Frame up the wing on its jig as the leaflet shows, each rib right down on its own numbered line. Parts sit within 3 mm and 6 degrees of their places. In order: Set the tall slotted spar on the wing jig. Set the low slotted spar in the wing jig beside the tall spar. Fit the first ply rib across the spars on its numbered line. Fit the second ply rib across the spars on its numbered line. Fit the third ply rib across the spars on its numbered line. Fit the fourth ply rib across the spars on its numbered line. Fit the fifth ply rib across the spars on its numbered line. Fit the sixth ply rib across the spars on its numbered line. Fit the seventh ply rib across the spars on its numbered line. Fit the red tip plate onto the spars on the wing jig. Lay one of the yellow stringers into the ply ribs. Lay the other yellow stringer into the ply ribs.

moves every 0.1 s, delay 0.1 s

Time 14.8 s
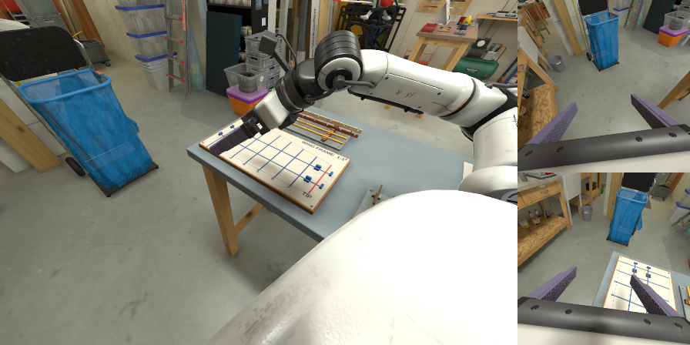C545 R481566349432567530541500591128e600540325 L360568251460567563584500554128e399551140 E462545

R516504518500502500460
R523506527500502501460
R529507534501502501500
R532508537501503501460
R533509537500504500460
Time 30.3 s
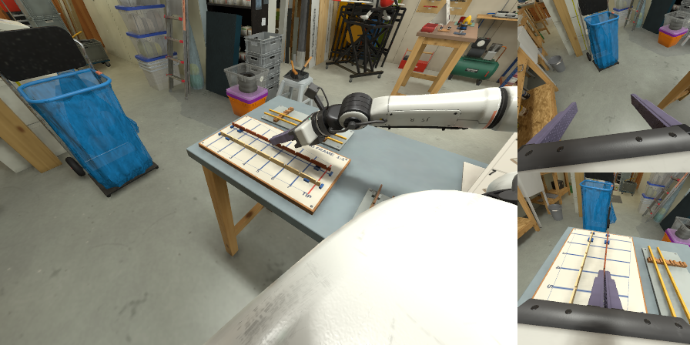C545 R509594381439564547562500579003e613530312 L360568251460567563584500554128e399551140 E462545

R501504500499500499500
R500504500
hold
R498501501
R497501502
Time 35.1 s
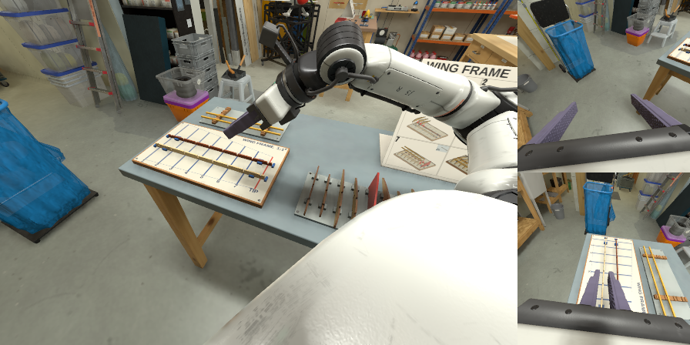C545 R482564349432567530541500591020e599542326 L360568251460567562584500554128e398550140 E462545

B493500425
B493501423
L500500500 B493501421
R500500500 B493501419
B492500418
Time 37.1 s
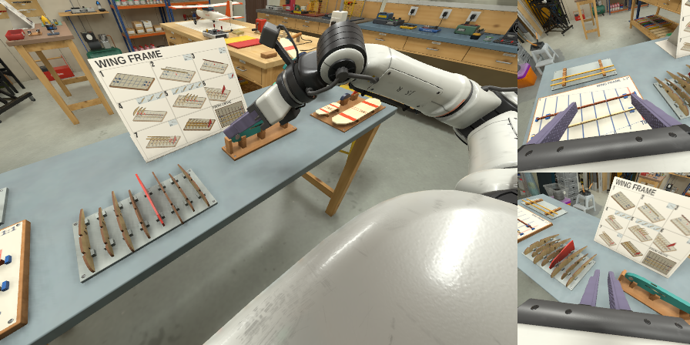C545 R482564349432567530541500591020e600542324 L360568251460567562584500554128e397550141 E462545

B499500487
R499500500 L499500499 B500500493
hold
hold
hold
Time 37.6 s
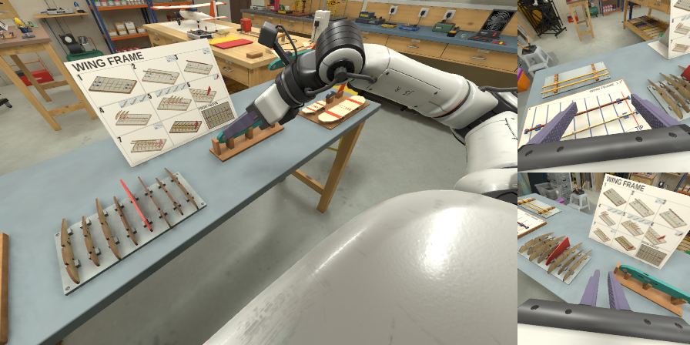C545 R481564349432567530541500591020e598543326 L360568251460567562584500554128e399551140 E462545

hold
E503500
E520499
E549498
E582497
E611496
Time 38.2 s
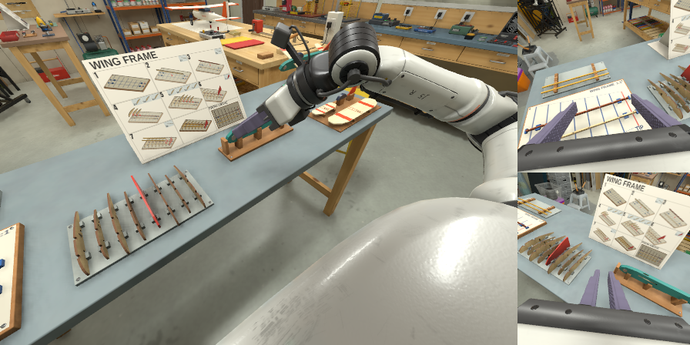C545 R491564350435567536548500588020e605543318 L362568262465567566588500547128e392551148 E467545

E632496
E643495
E641495
E627496
E602497
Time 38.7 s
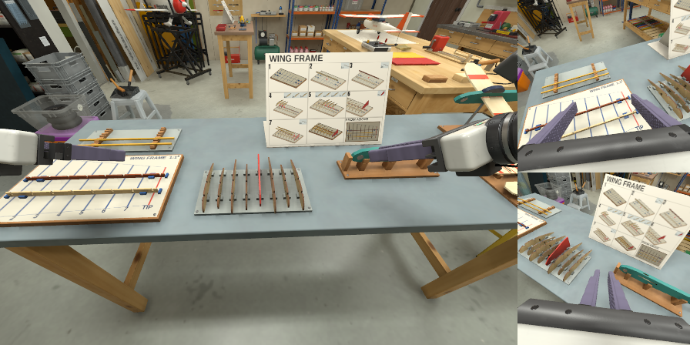C543 R570564329473567569593500537020e637543231 L414568343515567573598500479128e365551237 E506544

E569498
hold
hold
hold
hold
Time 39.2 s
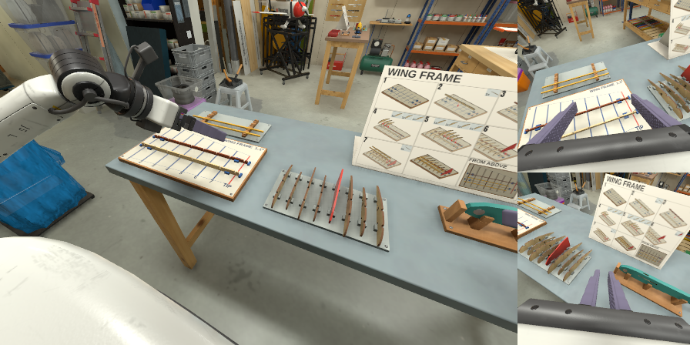C543 R601565297500567574600500500020e628543180 L462568367541567562583500445128e377552287 E528543

hold
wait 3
Le503509502
Le506516504
Le507517504
Le508518504
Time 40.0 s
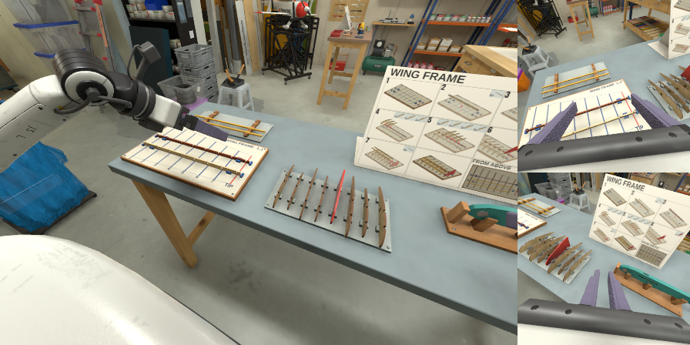C543 R602565296501567574600500500020e628543180 L463568368541567562583500444128e378555288 E528543

Le510520505
Le512521506
L505501500500500500460e511514507
L515502500500499500460e506497511
L526503498500499500460
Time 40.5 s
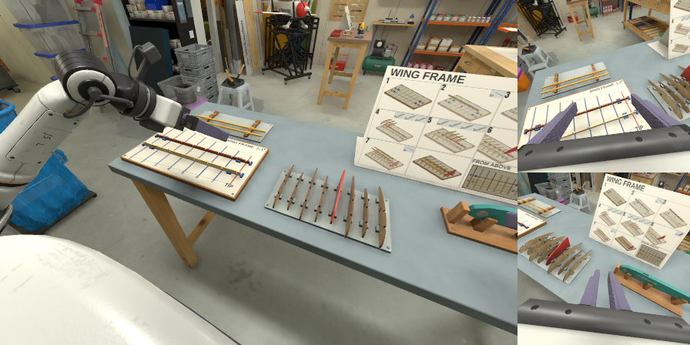C543 R602565296501567574600499500020e628543180 L463569368541567562583500444128e384565291 E528543

L532503497500498500500
L534504497500498499460e518496524
L539505495500498499460e534520529
L546506492501498499460
L550506489501498500460
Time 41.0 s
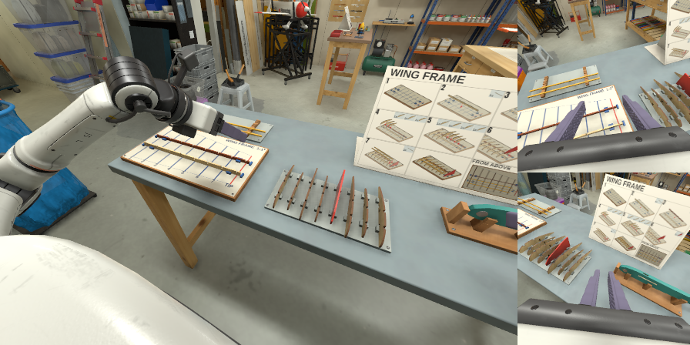C543 R602565296501567574600499500020e628543180 L481571366539567563585500448085e392562304 E528543

L550506486500498500460
L548505484500498499473
L547506482501498499500e549506517
L546506480501498499500e544493517
L546506478500498500500e542484518
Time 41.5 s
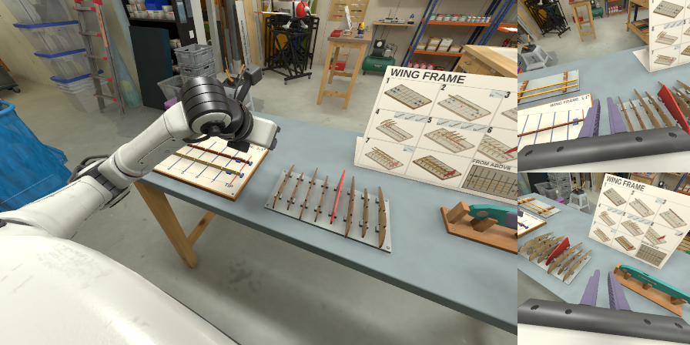C543 R602565296501567574600499500020e628543180 L508574359536566566588500452018e422572318 E528543

L545507477500498500500e543479516
L544507476500498499500e543476513
L543507475500498499500e543475510
L544506475500498499500e547473506
L544506475500498500500e548472502
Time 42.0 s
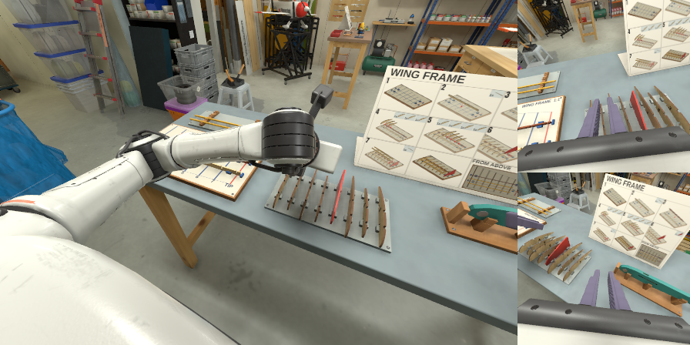C543 R602565296501567574600499500020e628543180 L531577348533565568590500456018e446560327 E528543

L544507475500498500500e549470497
L540509477500498499500e544474493
L534513480500498499500e537478491
L524517487e525486492
L511521494e511492496
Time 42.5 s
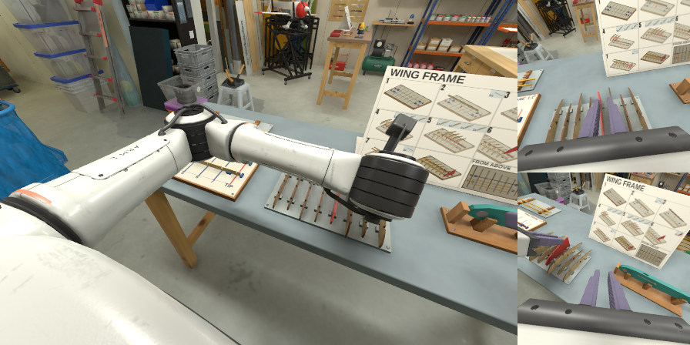C543 R602565296501567574600499500020e628543180 L557582335530564571592500461018e472545325 E528543

L503516498e501496500
L500507500e500498500
hold
hold
L500511500e500499500
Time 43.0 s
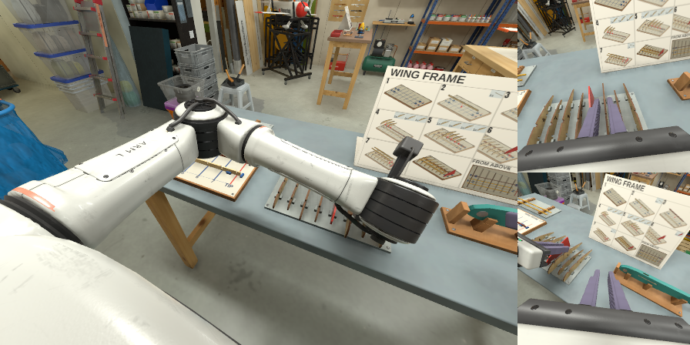C543 R602565296501567574600500500020e628543180 L560589333530564571592500461018e475543324 E528543

L500521500e502498499
L500523501e502501499
L500521500e501507499
L500513499
hold
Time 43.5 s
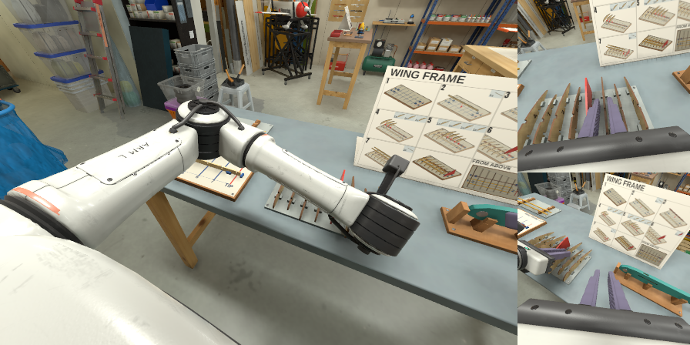C543 R602565296501567574600500500020e628543180 L560598333530564571592500461018e475544324 E528543

hold
L500500500499500500482
hold
hold
hold
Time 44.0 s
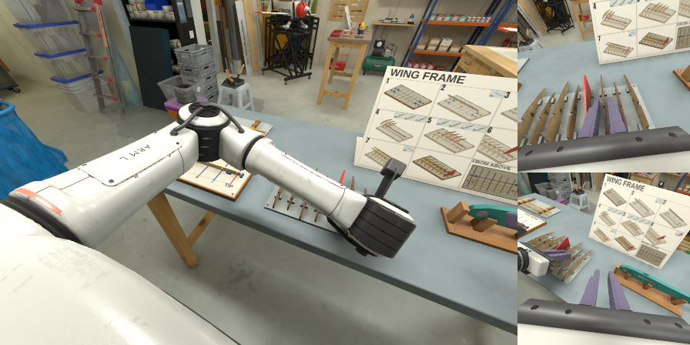C543 R602565296501567574600500500020e628543180 L560599333530565570592500461018e475544324 E528543

hold
hold
hold
hold
L500488500
L500474500
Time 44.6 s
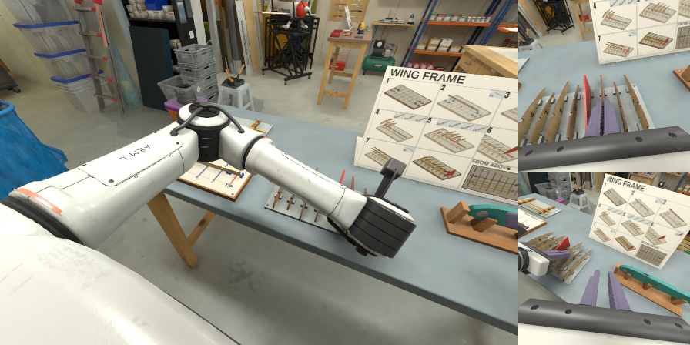C543 R602565296501567574600500500020e628543180 L560599333530565570592500461003e475544324 E528543

L497461502
L492457505
L477469513
L462486521
L455496526
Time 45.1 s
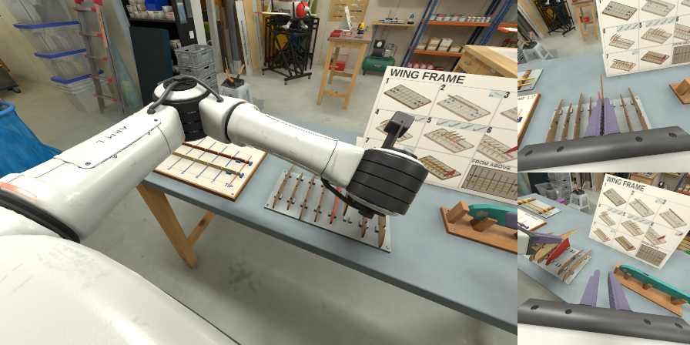C543 R602565296500567574600500500020e627543180 L554581336530565570592500460003e469535327 E528543

L454499527
L454501526e444496505
L454501526
L454500526
L454500526
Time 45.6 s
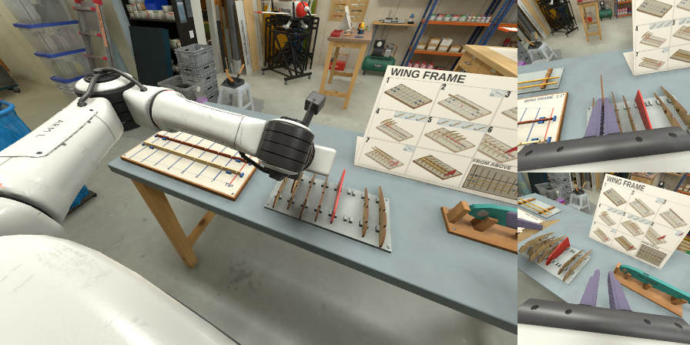C543 R602564296500567574600500500020e628543180 L529580350531564570592499460003e438534330 E528543

L453501525500499501500
L453501525e445501482
L453500524e447499477
L452500524e448499472
L452500523
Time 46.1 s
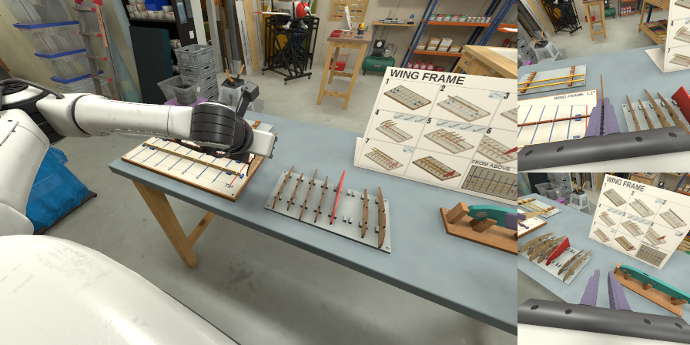C543 R602565296501567574600500500020e628543180 L500581365530565570592500461003e407536321 E528543

L452499523
L452500522
L452500521
L451500521
L450500520
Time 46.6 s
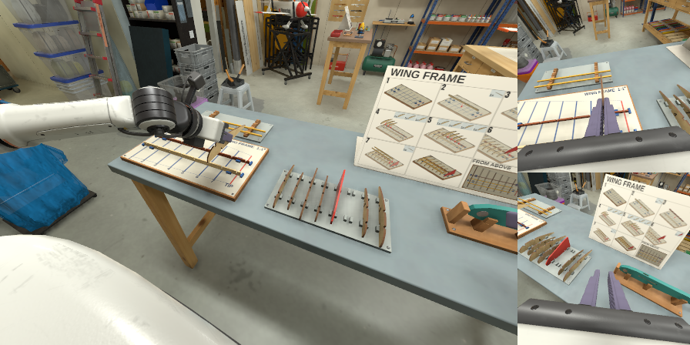C543 R602565296500567574600500500020e628543180 L472580376530565570592500461003e385537302 E528543

L450500520
L451500520
L451500520
L451500519
L451500519e493502484
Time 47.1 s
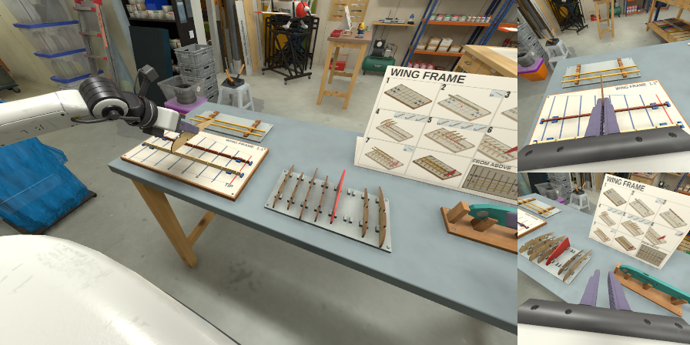C543 R602565296501567574600500500020e628543180 L444580387530565570592500461003e374537285 E528543

L451500520e495503488
L451500520e497502492
L451500519e499500496
L451500519e501500500
L454502518e502501504
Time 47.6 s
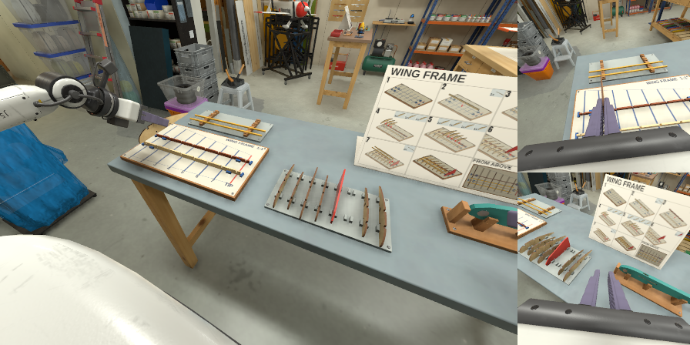C543 R602564296501567574600500500020e628543180 L417580397530565570592500461003e372537279 E528543

L465512514e503501505
L478522509e502501505
L489525504e501501503
L496523501
L500514500
